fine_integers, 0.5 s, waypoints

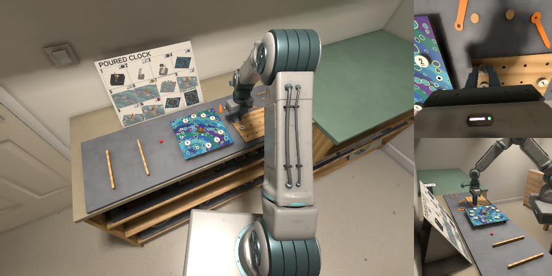R 603 59 38, -1 0 -100, 48 -88 0, 22. Base. Camera -3 155 696, 59 4 -80, 7 -100 0
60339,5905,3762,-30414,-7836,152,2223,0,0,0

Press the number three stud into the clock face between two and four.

59191,7872,8911,-30954,-5273,127,1617,1,2,-1
